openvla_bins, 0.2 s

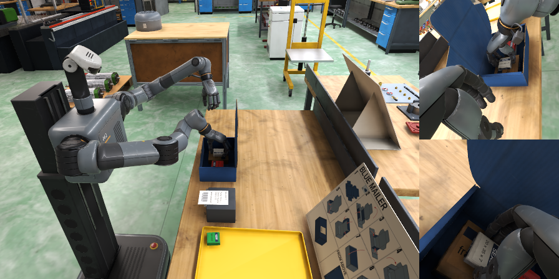R 45 58 1394, 4 85 53, 100 1 -8, 48, tips 17 14 124, 26 79 125, 6 79 125, -15 72 121. L -9 -184 1515, -9 84 54, -54 -49 68, 34, tips 17 -22 124, 26 -72 125, 6 -72 125, -15 -73 121. Base. Camera 843, -4 -85 -53

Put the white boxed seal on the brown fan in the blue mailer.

126 112 117 128 128 128 134 127 127 128 128 131 128 128 131 128 128 130 128 128 128 128 128 128 128 92 128 128 128 128 128 128 128 128 128 128 128 128 128 128 128
